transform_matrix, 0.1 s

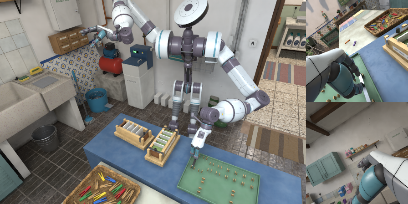R 473 -581 668, 68 -67 -30, -55 -73 39, 119, tips 21 -14 152, 30 130 154, 6 130 155. L 720 185 97, 0 -1 -100, -98 19 0, 23, tips 21 -36 153, 30 -80 154, 6 -80 154. Base. Camera 1494 212 1024, -76 -28 -58, -31 95 -5
right matrix: 0.481 -0.555 0.679 0.473 0.104 -0.733 -0.673 -0.581 0.870 0.394 -0.295 0.668; gripper: 0.119; thumb: 0.021 -0.014 0.152; index: 0.030 0.130 0.154; middle: 0.006 0.130 0.155
left matrix: -0.188 -0.982 -0.003 0.720 -0.982 0.188 -0.011 0.185 0.011 0.001 -1.000 0.097; gripper: 0.023; thumb: 0.021 -0.036 0.153; index: 0.030 -0.080 0.154; middle: 0.006 -0.080 0.154
base: 0.000 0.000 0.000

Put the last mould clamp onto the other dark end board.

right matrix: 0.482 -0.555 0.679 0.473 0.104 -0.733 -0.673 -0.581 0.870 0.394 -0.295 0.668
left matrix: -0.188 -0.982 -0.005 0.720 -0.982 0.188 -0.002 0.186 0.003 0.005 -1.000 0.077; gripper: 0.026; thumb: 0.021 -0.035 0.153; index: 0.030 -0.081 0.154; middle: 0.006 -0.082 0.154
